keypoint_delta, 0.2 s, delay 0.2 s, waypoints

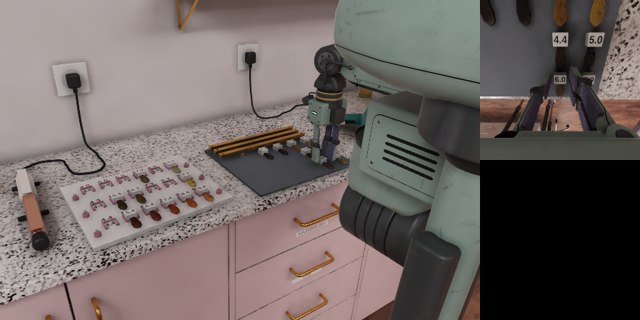R 219 441 916, 0 100 -1, 85 1 53, 32. Base. Camera 476, 0 45 89, 100 -1 0

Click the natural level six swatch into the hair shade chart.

R500502500517499511483499490 B499500500
